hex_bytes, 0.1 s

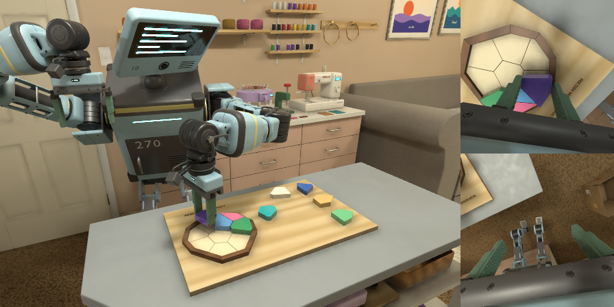R -386 159 703, 0 100 0, -98 0 -21, 110. L -77 383 586, 0 100 0, -61 0 79, 50. Camera 1302, -1 35 94, 100 3 0

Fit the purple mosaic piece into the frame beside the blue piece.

8008008008008008000007FE7FA819800800800A24
